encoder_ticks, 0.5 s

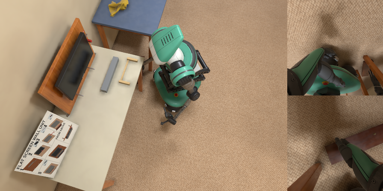R joints 21 3 17 46 24 -29 47, 360 -275 113, 11 64 -76, 23 -76 -60, 30, tips 55 104 74, 26 143 97, 4 154 102, -17 145 97, -40 123 85. L joints 2 14 19 80 54 -84 56, 272 263 280, -6 -96 -27, 10 -27 96, 96, tips 15 12 123, 21 -106 124, 4 -106 125, -13 -106 122, -28 -104 102. Torso joints 17. Base. Camera 676 751 2302, -12 -34 -93, -93 37 -2
2284,2080,2244,2575,2324,1716,2580,30,55,104,74,26,143,97,4,154,102,-17,145,97,-40,123,85,2067,2204,2269,2960,2666,1087,2683,96,15,12,123,21,-106,124,4,-106,125,-13,-106,122,-28,-104,102,17,0,0,2048

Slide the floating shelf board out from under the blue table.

2328,2100,2237,2466,2376,1763,2528,30,55,104,74,27,143,97,4,153,102,-17,145,97,-40,123,84,2066,2203,2269,2960,2666,1087,2683,96,16,13,123,21,-105,124,4,-106,125,-13,-106,122,-28,-105,102,17,0,0,2048
